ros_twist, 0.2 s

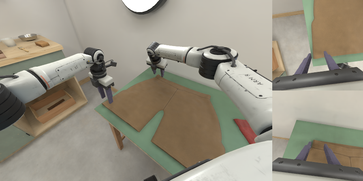R 693 -412 53, 27 -42 -86, -84 -54 0, 56. L 574 0 46, 0 0 -100, -84 -55 0, 56. Base. Head -20 43. Camera 148 -28 475, 69 -25 -68, -34 -94 0

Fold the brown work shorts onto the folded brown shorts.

right_twist: {linear: {x: 0.008, y: -0.005, z: -0.071}, angular: {x: 0.01, y: 0.04, z: 0.00}}
right_gripper: {position: 0.056}
left_twist: {linear: {x: -0.001, y: 0.000, z: -0.060}, angular: {x: 0.00, y: 0.00, z: 0.00}}
left_gripper: {position: 0.056}
cmd_vel: {linear: {x: 0.000, y: 0.000}, angular: {z: 0.00}}
head: {pan: 0.00, tilt: 0.00}
